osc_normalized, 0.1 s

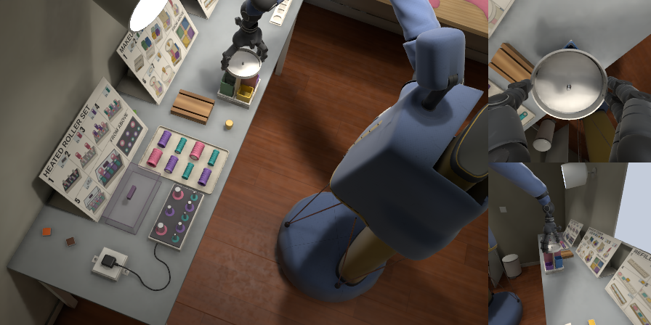R 705 -12 202, 1 1 -100, -45 -89 -1, 131, tips 0 -79 178, 15 74 179, -15 75 179. Base. Camera 78 1014 1680, 21 -41 -89, -78 -62 10

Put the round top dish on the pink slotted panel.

[0.002, 0.000, 0.003, 0.000, 0.000, 0.000, -0.72, 0.000, -0.044, -0.006, 0.000, 0.029, -0.003, 0.000, 0.035, -0.004, 0.000, 0.000, 0.000]
